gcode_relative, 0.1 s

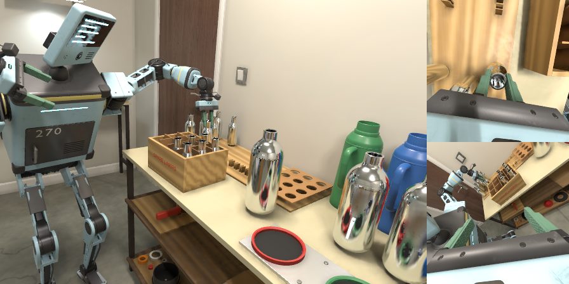R 437 -123 392, -6 88 -48, 84 -21 -50, 110. L 328 638 168, 26 -7 -96, -25 -97 0, 30. Base. Camera 1337 -351 542, -66 68 -32, 70 71 8

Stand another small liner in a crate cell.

T2 G91 G1 X0.1 Y0.0 Z1.7 A0.0 B0.0 C0.0 S20.1
